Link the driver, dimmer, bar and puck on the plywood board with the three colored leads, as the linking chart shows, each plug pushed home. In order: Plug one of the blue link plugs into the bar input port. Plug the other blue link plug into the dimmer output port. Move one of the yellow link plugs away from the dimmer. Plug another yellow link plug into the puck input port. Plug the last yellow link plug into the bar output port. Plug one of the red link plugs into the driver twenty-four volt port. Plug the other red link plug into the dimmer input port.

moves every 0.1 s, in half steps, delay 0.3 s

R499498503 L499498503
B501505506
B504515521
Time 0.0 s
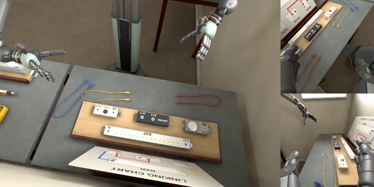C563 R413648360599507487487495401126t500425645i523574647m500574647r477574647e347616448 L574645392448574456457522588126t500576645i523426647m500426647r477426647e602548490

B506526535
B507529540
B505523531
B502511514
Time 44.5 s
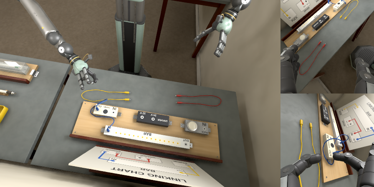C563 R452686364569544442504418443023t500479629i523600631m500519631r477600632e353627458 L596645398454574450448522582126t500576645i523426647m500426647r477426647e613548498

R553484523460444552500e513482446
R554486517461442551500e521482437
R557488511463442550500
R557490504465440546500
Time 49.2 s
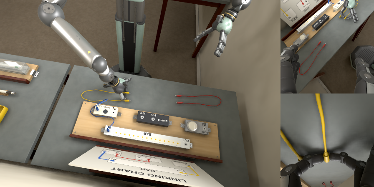C563 R492716361541591505503494600008t500484628i523602630m500510630r477598633e411614400 L596645398454574450448522582126t500576645i523426647m500426647r477426647e613548498

Ri500494505r500493504
Rr500493504
R498500504m500491495r500493504
R497490507497498499500r500493504
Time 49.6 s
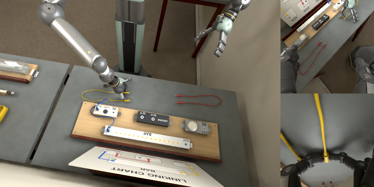C563 R492716361541591505503493600007t500485627i523601631m500510630r477591638e412614400 L596645398454574450448522582126t500576645i523426647m500426647r477426647e613548499

R497478509497490499500i500494505r500493504
R498472516499478498500i500494505r500494503
R497474525499464498500t500503499i500493505m500493497e511466488
R495480532500452500500t500502499i500493505m500496498
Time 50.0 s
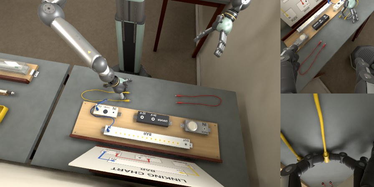C563 R492715362541591506501493600007t500485628i523597634m500510630r477583643e410613400 L596645398454574451448522582126t500576645i523426647m500426647r477426647e613549499

R491488534500446500500i500497502r500502499
R485500536500442500500i500498501m500495498r500503498
R485510531500448500500r500504498
R486516523500460500500
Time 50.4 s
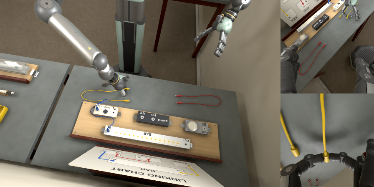C563 R491710368538591517472494596007t500485628i523590639m500510631r477579645e414606397 L596645398454574451448522582126t500576645i523426647m500426647r477426647e613548499

R488520515500476500500i500497501m500496498
R494520509500488500500
R497516507i500496502m500495497
Rt500503499i500493504m500494497r500499500
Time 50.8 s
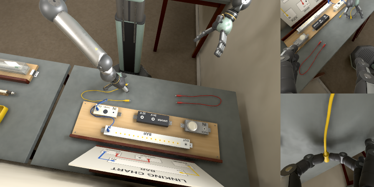C563 R488713373529591529441494580007t500485628i523588640m500510631r477583643e421604396 L596645398454574451448522582126t500576645i523426647m500426647r477426647e613548499

R495510503t500504498i500493504m500493496r500497501
Rm500492496r500497502
Rt500505497m500491495r500497502
Rt500503499i500496502m500495498r500499500
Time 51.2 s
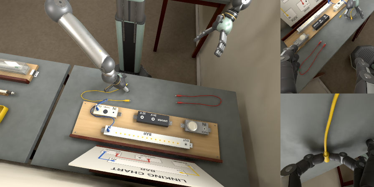C563 R488715374527591531438491578007t500485628i523590639m500510631r477581643e424605396 L596645398454574450448522582126t500576645i523426647m500426647r477426647e613548499

Rt500501500i500500501m500499500r500501499
Rt500499500i500501500m500501500
Ri500499501
Rt500498499m500501499
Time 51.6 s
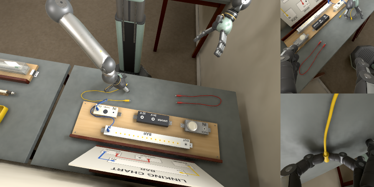C563 R488715374527591531438491578007t500485628i523591638m500510631r477579644e424605396 L596645398454574451448522582126t500576645i523426647m500426647r477426647e613548499

Rm500501499
Rt500495500i500496503m500505500
Rt500494501i500502498m500508500r500510494
Rt500496501i500505496r500516490
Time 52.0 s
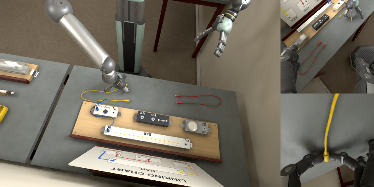C563 R488715374527591531438492578010t500483628i523593636m500511631r477581643e424605396 L596645398454574451448522582126t500576645i523426647m500426647r477426647e613548499

Rt500499501i500506496r500516490
Ri500507494r500512492
Ri500505496r500508494
R499496503i500504496
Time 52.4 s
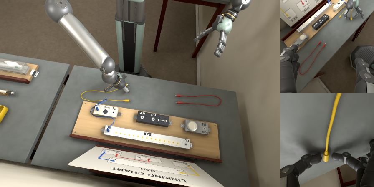C563 R488716374527591531438492578022t500479629i523598633m500518631r477592637e423605396 L596645398454574451448522582126t500576645i523426647m500426647r477426647e613548499

R499488503499500498500i500501499
R498478501i500498501
R498470501r500501499
R498466504
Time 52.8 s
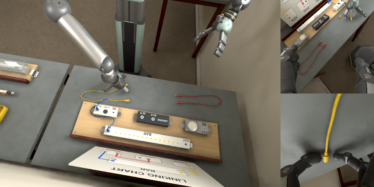C563 R488715374528591530438493578022t500479629i523604628m500519631r477601630e422605396 L596645398454574451448522582126t500576645i523426647m500426647r477426647e613548499

R497464502i500502498
R498468501i500502498
R499472503
R499480503
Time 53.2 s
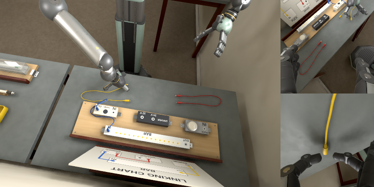C563 R487708374529591530438494578022t500479629i523598633m500519631r477602629e419600395 L596645398454574451448522582126t500576645i523426647m500426647r477426647e613548499

R498490501i500502498
hold
R499498503
Ri500504497
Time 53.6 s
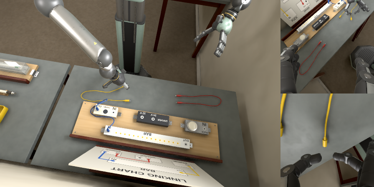C563 R488704374529591530438494578022t500479629i523597634m500519631r477603629e417598395 L596645398454574451448522582126t500576645i523426647m500426647r477426647e613548499

hold
Ri500505496
Ri500504496 Li500496498r500496498
Ri500504497 Li500487494r500487494
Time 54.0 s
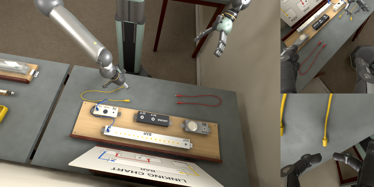C563 R488704374529591530438494578022t500479629i523598633m500519631r477603629e417598395 L596645398454574451448522582126t500576645i523426647m500426647r477426647e613548499

Li500481490r500481490
Li500477486r500477486
Li500483488r500483488
Li500490492r500490492
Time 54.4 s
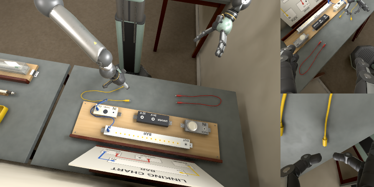C563 R488704374529591530438494578022t500479629i523601631m500519631r477603629e418598395 L596645398454574451448522582126t500576645i523415641m500426647r477415641e613548499

hold
hold
R497476502500502500500 L476498492499504498500t500498500m500502500
R495450503497506499500 L452496481496512498500t500495500m500505500
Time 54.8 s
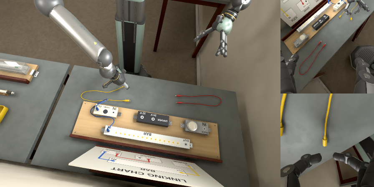C563 R488704374529591530438494578022t500479629i523603629m500519631r477603629e418598395 L596645398454574451448522582126t500576645i523398630m500426647r477398630e613548499

R488428503494518499500 L436494475491526497500t500492500m500508500
R479416504493528497500 L427490468484540494500t500490500m500509500
R466406506492536495500 L418488462478552492500t500490500m500510500
R452404510493542493500 L413488461474558493500t500491500m500510500
R433412510493546493500e380466551 L409488459468560495500t500493500m500511500
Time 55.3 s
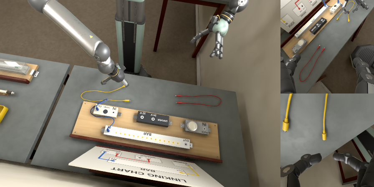C563 R486690374533592523449497586022t500479629i523603629m500519631r477603629e405591397 L583644392447572455465530589115t500568645i523398630m500435647r477398630e617551492

R418426513496546493500e383468561 L409488459465560494500t500494500m500511500
R405444516497544492500 L410488460462556493500t500494499m500511500
R395458515497544492500 L409490459461556494500t500493499m500511496
R389474517497542492500 L409494459458554494500t500493499m500511491
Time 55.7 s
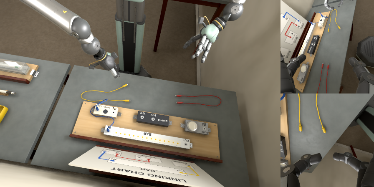C563 R474673375541591507476504597022t500479629i523603629m500519631r477603629e379583408 L566642384434567466502548588096t500559646i523398630m500446647r477398630e624558476

R387484516497544495500 L408498457455552493500t500492500m500511488
R385494514498544497500 L409502459454550492500t500491498m500510488
R388500515500542496500 L410506460456550490500t500491495m500510492
R387506516500542496500e443504608 L412514459455548489500t500491492m500510496
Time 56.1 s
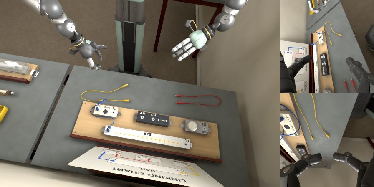C563 R452665378546588490510506599022t500479629i523603629m500519631r477603629e356584430 L546641374424561476538570560073t500552645i523398630m500461641r477398630e629572457

R387508516499544498500 L412520459453548485500t500491489m500510499
R389508517497544499500 L413528461451550484500t500490488m500506499
R388508518497546499500 L414536463453550483500t500490491m500506499
R389506517494544499500 L421544465455550482500t500492495m500504500
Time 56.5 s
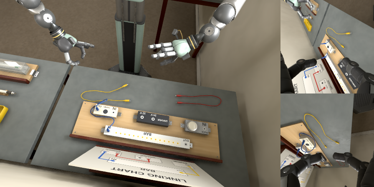C563 R427665380542587474542506590022t500479629i523603629m500519631r477603629e344585454 L526643365422560485558580516050t500541640i523398630m500473631r477398630e625595436

R391504515494542499500 L427554468454550480500t500493499m500503500
R404500514496536498500 L435564473454550477500t500494500e431528418
R424496511496526498500 L445570478458552475500t500493501
R441494507497514499500 L456576480460554476500t500497500m500503499
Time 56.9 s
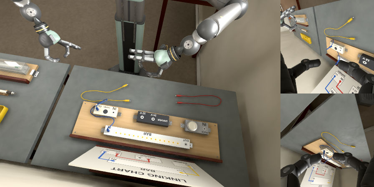C563 R402667383532585458570508570022t500479629i523603629m500519631r477603629e339588477 L508653356426567493564568464031t500529628i523398630m500480631r477398630e610611414

R457492507498506501500 L462582482462556474500t500493497i500502501m500512494r500502501
R479494504 L470586486464556473500t500499500i500499499m500499500r500499499
L477586491467556474500t500498500i500499499m500501500r500499499
L484586494472556475500t500500501i500496496m500494503r500496496
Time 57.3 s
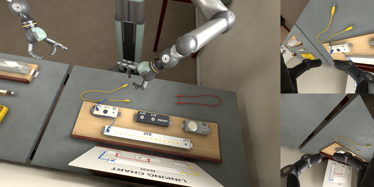C563 R385666385525584452581509558022t500479629i523603629m500519631r477603629e340588488 L497670351437578499550539423023t500524629i523398630m500482630r477398630e595615399

L488584496476552477500
L493572497485536484500
L498558501492520491500i500498498r500498498
L501546502
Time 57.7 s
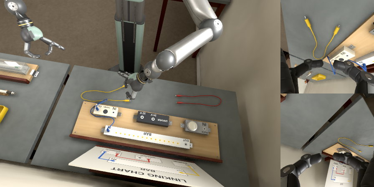C563 R384666385525584452581509557022t500479629i523603629m500519631r477603629e340588488 L491692349456589504511510401021t500521629i523400632m500482630r477400632e580617391

L501532502497502499500
L504518502
Li500497498r500497498
L501498502
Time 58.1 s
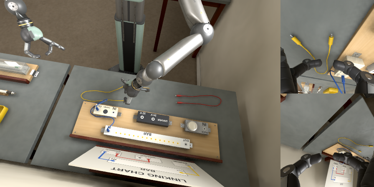C563 R384666385525584452581509557022t500479629i523603629m500519631r477603629e340588488 L491703348460591505502506400022t500521629i523401633m500481630r477401633e576620390

Li500496496r500496496
hold
hold
R504498502 L504496502
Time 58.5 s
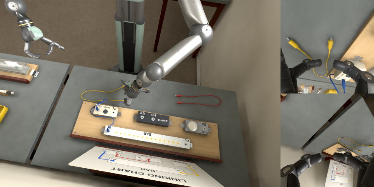C563 R384666385525584452581509557022t500479629i523603629m500519631r477603629e340588488 L491703348460591505502506400022t500521629i523399631m500481630r477399631e576620390

R506498501
L504496502
hold
hold
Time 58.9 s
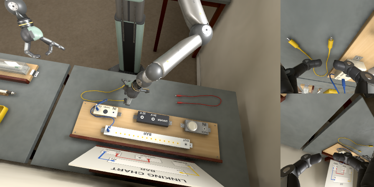C563 R384666385525584452581509557022t500479629i523603629m500519631r477603629e340588488 L491703349460591505502506400022t500521629i523397629m500481630r477397629e576620390

hold
L504516500501500502500
L504532500
L506538501
L506538501
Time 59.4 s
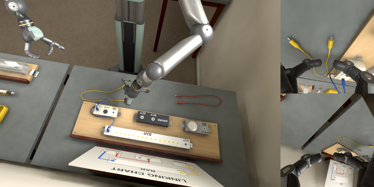C563 R384666385525584452581509557022t500479629i523603629m500519631r477603629e340588488 L491703348460591505502506400022t500521629i523397629m500481630r477397629e576620390

L503534501
L501526502
L502522503
L502520503
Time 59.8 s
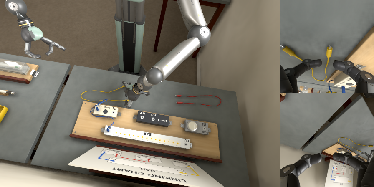C563 R384666385525584452581509557022t500479629i523603629m500519631r477603629e340588488 L492712348459591505502507400022t500521629i523397629m500481630r477397629e574624391

hold
L502504503t500500501
Li500501501
hold
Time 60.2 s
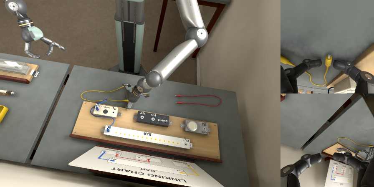C563 R384666385525584452581509557022t500479629i523603629m500519631r477603629e340588488 L492716348459591505502506400022t500521628i523397629m500481630r477397629e573625391

Lt500499501m500502500
Lt500496501i500500501m500505500
L502504503
Lt500496501m500505500
Lt500497501m500505500
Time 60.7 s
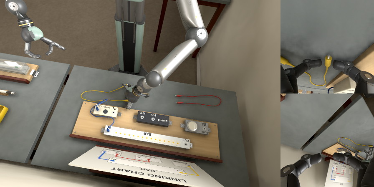C563 R384666385525584452581509557022t500479629i523603629m500519631r477603629e340588488 L492716348459591505502506400019t500520628i523397628m500483631r477397629e573625391

Lt500497501m500505500
Lt500497501m500505500
Lt500501500m500501499
Lt500499499i500502501m500505497r500503503
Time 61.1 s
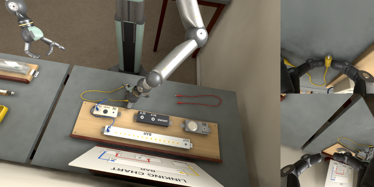C563 R384666385525584452581509557022t500479629i523603629m500519631r477603629e340588488 L492716348459591505502506400010t500516628i523397629m500488631r477397629e573625391

Lt500497498i500505504m500508495r500505505
Lt500495498i500508507m500509495r500506505
Lt500494498i500509508m500509495r500506505
Li500510508r500506505
Lt500494498i500509507r500506505
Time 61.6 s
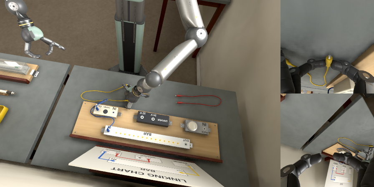C563 R384666385525584452581509557022t500479629i523603629m500519631r477603629e340588488 L492716348459591506502507400007t500516628i523399631m500491630r477401632e573625391

Lm500509495r500507505
L503502501498498501500i500508506
L503494505
L504484509498496501500i500507505r500503502
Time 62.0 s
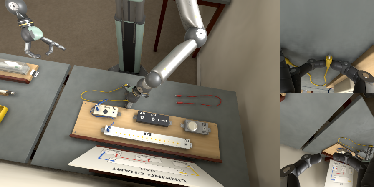C563 R384666385525584452581509557022t500479629i523603629m500519631r477603629e340588488 L492716348459591506502508400007t500515628i523400632m500491630r477408638e572625391

L502476522497488502500i500506505r500503502
L504476536497482499500t500495498i500507504m500508496
L505480552500474500500t500497499i500507504m500505498r500501500
L504482562500468500500t500498499i500505503m500504498r500498499
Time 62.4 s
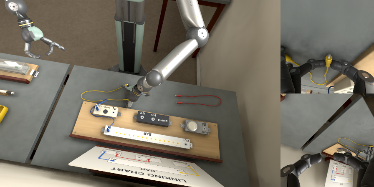C563 R384666385525584452581509557022t500479629i523603629m500519631r477603629e340588488 L492714350459591504507507400007t500515628i523407637m500490630r477413641e576625393

L503490564498466501500i500506503r500498499
L499492565499466503500m500505497r500499499
L499498565501466502500i500503501m500505498r500497498e526510526
L499502565500466500500
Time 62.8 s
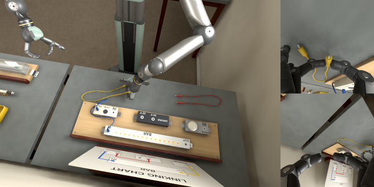C563 R384666385525584452581509557022t500479629i523603629m500519631r477603629e340588488 L493710364459591493532507406007t500515628i523415642m500490631r477412640e586628400

L496506564500466500500t500497498m500506497r500499499
L494510561501468502500t500496498i500502501m500507496r500501500
L496514550500474500500t500497499m500505498
L498518537500480500500i500500501r500502501
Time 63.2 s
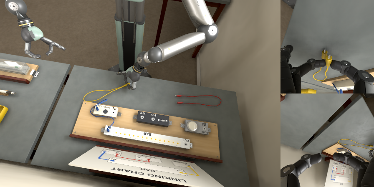C563 R384666385525584452581509557022t500479629i523603629m500519631r477603629e340588488 L492711376462591483553507416007t500515628i523417642m500490631r477410639e591631406

L499520520500490500500i500499500r500504502
L501518509500496500500i500498499m500505497
L502510503
hold
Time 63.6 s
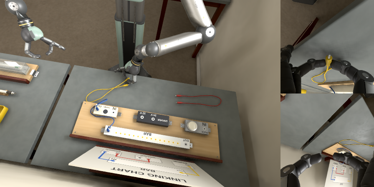C563 R384666385525584452581509557022t500479629i523603629m500519631r477603629e340588488 L491715384465591478566507425007t500515629i523417643m500490631r477413641e591636410

hold
hold
Lt500498499m500503498
Lt500499499m500501499
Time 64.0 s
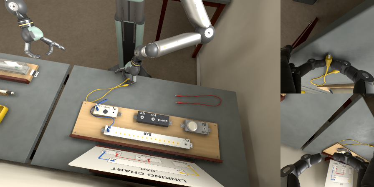C563 R384666385525584452581509557022t500479629i523603629m500519631r477603629e340588488 L491716384465591478566507425007t500515629i523416642m500490631r477415641e591636410

Lt500501500m500499500
hold
Lt500501500
Lt500502500m500499500
Lt500504500m500497500
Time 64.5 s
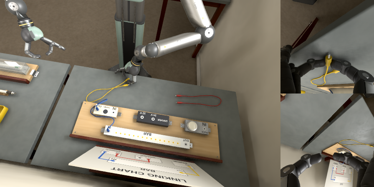C563 R384666385525584452581509557022t500479629i523603629m500519631r477603629e340588488 L491716384465591478566507425010t500516629i523416642m500489631r477415641e591636410

Lt500507500i500494497m500491499r500494497
Lt500505500i500488493m500493499r500489493
Lt500502500i500487491r500487491
Li500490492r500490492
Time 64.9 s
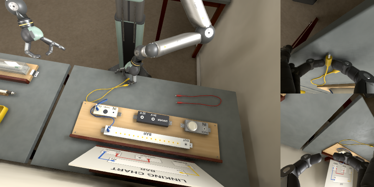C563 R384666385525584452581509557022t500479629i523603629m500519631r477603629e340588488 L491716384465591478566507425016t500519629i523415642m500486631r477413641e591636410

Lt500499500i500492494r500493494
Li500494495r500496496
L501492502r500497498
L501482502
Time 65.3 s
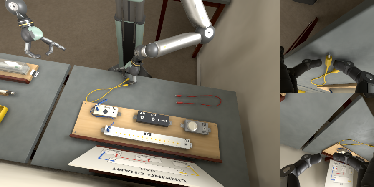C563 R384666385525584452581509557022t500479629i523603629m500519631r477603629e340588488 L491716384465591478566507425023t500522628i523401632m500481631r477400632e591636410

L501472502
L504466502
L504466502
L501468502
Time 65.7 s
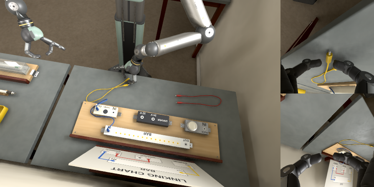C563 R384666385525584452581509557022t500479629i523603629m500519631r477603629e340588488 L491712384465591478566507425022t500521629i523398629m500481631r477397629e591635409

L501470502
L501476502
L501486502
hold
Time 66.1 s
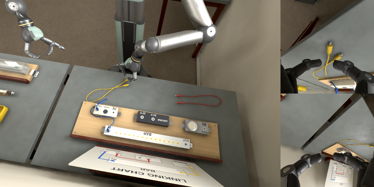C563 R384666385525584452581509557022t500479629i523603629m500519631r477603629e340588488 L491705384465591478566507425022t500521629i523398629m500481631r477398629e591633407

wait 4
L501500502
hold
hold
hold
L501498502498516497500
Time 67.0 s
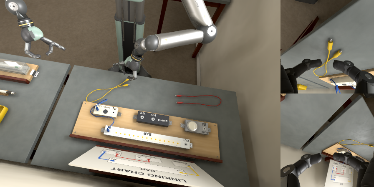C563 R384666385525584452581509557022t500479629i523603629m500519631r477603629e340588488 L491704384465591478566507425022t500521629i523398629m500481631r477398629e591632407

L503498501495532492500
L503498501491546489500
L503496501489560486500
L503496501487572484500
L502498499487578484500
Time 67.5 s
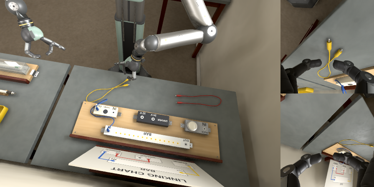C563 R384666385525584452581509557022t500479629i523603629m500519631r477603629e340588488 L491704385466592483542499409022t500521629i523398629m500481631r477398629e590631405

L502498499487582484500
L502496499487584484500e473474465
L501498502489582486500
L501498502490582485500
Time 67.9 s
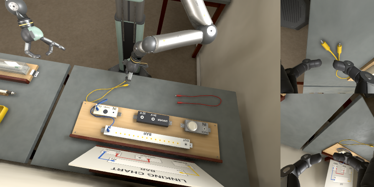C563 R384666385525584452581509557022t500479629i523603629m500519631r477603629e340588488 L491704384469595492491489401022t500521629i523398629m500481631r477398629e586627399

L501498502492582484500e454456454
L500498500495584484500e445434445
L500498500497584485500e435426447
L501498502501584483500e426436455
